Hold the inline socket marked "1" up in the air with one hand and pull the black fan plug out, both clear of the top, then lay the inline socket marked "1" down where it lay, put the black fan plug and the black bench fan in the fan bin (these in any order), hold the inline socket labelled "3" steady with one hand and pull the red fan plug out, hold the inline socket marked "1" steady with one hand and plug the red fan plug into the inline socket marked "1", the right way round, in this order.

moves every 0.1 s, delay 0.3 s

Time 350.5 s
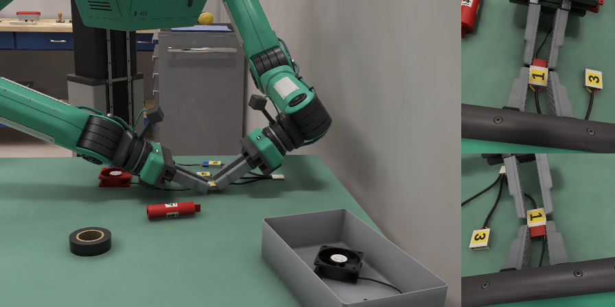C517 R492597504588545515517500401020e359534500 L497596506420559485481500598023e528556606

R502498503 L496499501
R500498502 L499499502
R499498502 L501499502
R498498502 L502499502
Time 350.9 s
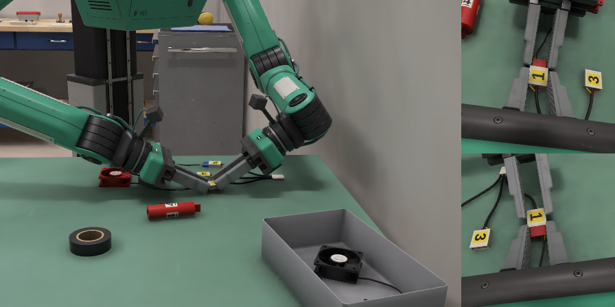C517 R492597504588545515517500401020e358534500 L496596506420558485482500598023e528556606

hold
hold
R500499501 L501499502
R500499502500500500512 L501499501
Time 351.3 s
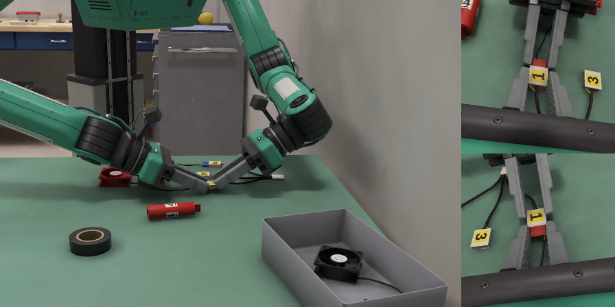C517 R491597504589544515517500401020e358535501 L496596506419557485482500598023e528556606

R500498502 L500499501
hold
hold
R500499501 L500500502
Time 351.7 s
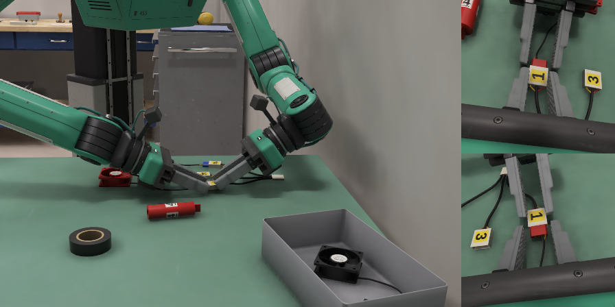C517 R491597505589544515517500401032e358535501 L496596506419557485482500598023e528556606

L500503502
L500505502
L500503501
L500501501500500500510
hold
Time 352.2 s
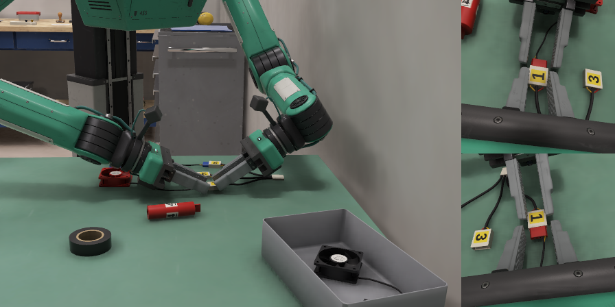C517 R492597504589544515517500401032e358535501 L496597506419557485482500598023e528556606

hold
hold
R500498502 L500498502
R498493501 L502494502
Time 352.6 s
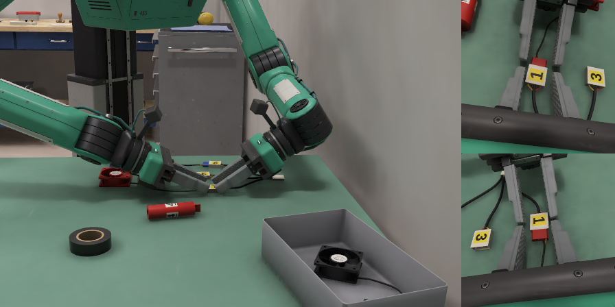C517 R492597504589544515517500401032e358535501 L496598506419557485482500598033e527556606

R495487500 L504488502
R491478500 L507480503
R488470499500500500508 L509473503500500500506e513495502
R482463498 L510465503
R477459497500500500513 L511460504500500500516
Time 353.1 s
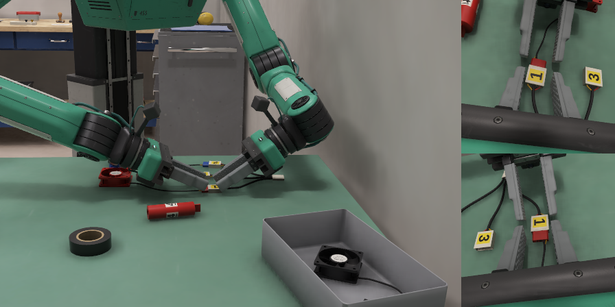C517 R490593504589544515517500401032e356529499 L498595506419557485482500598033e529556607

R477461497 L508461504
R480468498 L505467503
R482472497500500500507e484470503 L504470502500500500507
R485476498e489473502 L504474502
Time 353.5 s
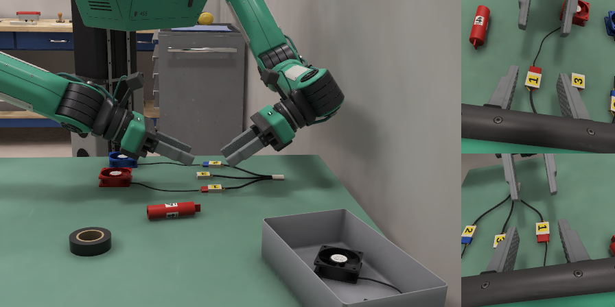C517 R481577503588544515517500401051e347512496 L502580507419557485482500598050e535554608

R488479499e489479504 L503478502
R488481499e488486508 L502481502500501500503
R489483499e489490509 L502483502
R490485499e489494510 L502485502
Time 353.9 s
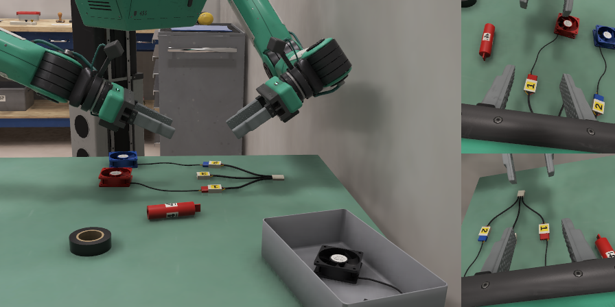C517 R474566501588544515517500401058e342499497 L504568508420558485482500598057e538551607

R493489500500500499503e491497508 L501489502
Re498500503
hold
hold
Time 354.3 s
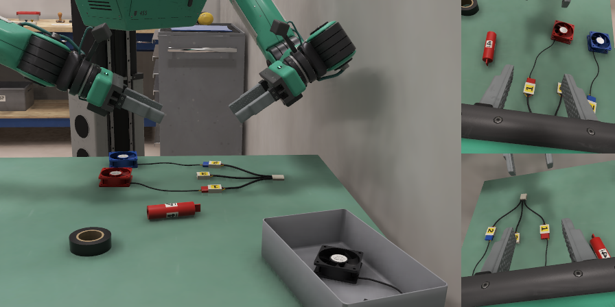C517 R470559501588544515517500401058e337496501 L505561508420558486482500598060e539549606

R499499501
hold
hold
hold
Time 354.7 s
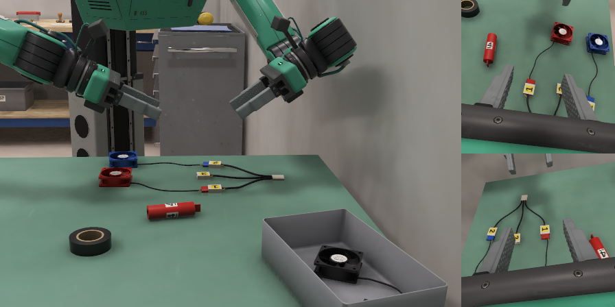C517 R470559500589544515517500401061e337496501 L505561508420558486482500598060e539549606

hold
hold
R500498502
hold
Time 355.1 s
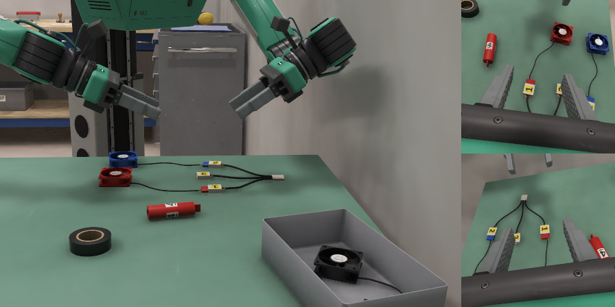C517 R469559500589544515517500401061e337496501 L505561508420558486482500598060e539549606

hold
hold
hold
hold
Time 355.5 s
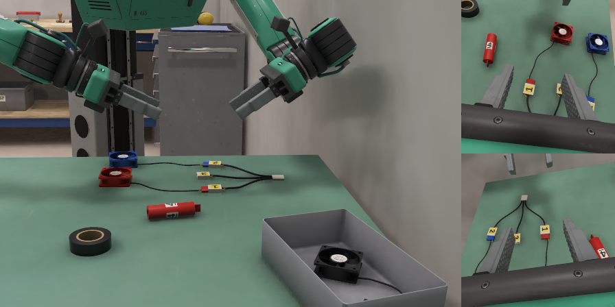C517 R470559500589544515517500401061e337496501 L505561508420558486482500598060e539549606

hold
hold
hold
hold
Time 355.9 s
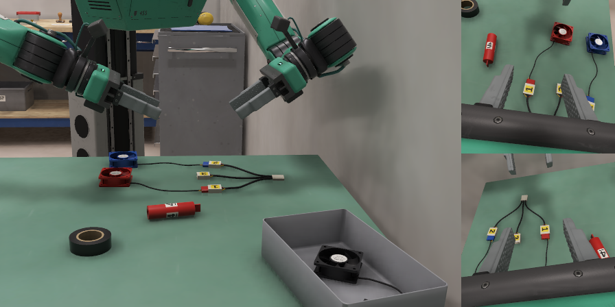C517 R470559500589544515517500401061e337496501 L505561508420558486482500598060e539549606

done
